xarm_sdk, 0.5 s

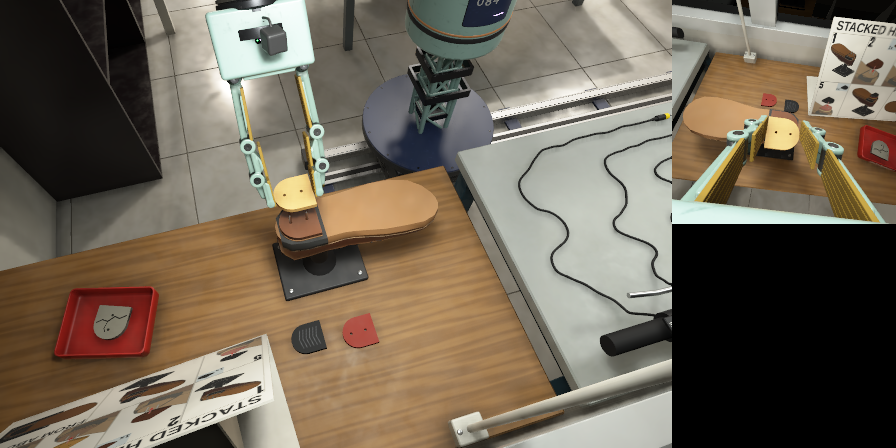R 638 -617 1000, 57 0 -82, 0 -100 0, 58. Camera 1012 -660 1555, -46 14 -88, 28 96 1
arm.set_servo_cartesian([638.4, -616.9, 999.8, -179.9, -35.0, -0.1])
arm.set_gripper_position(281)

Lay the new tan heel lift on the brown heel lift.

arm.set_servo_cartesian([652.1, -616.8, 999.2, -180.1, -35.3, 0.1])
arm.set_gripper_position(235)
